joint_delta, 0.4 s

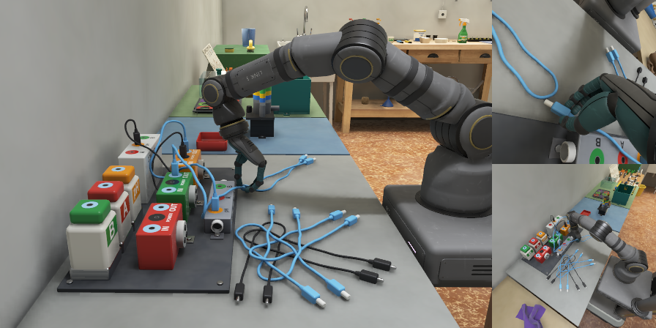R joints -13 52 -45 76 -144 -90 -8, 481 -106 25, 23 -8 -97, -86 45 -24, 13, tips 13 24 104, 18 50 105, 3 50 105. Torso joints 519. Base. Camera 476 863 415, 0 -94 -33, -100 0 0

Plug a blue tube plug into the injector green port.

R500500500500500500500487t500499500i500499499m500492500
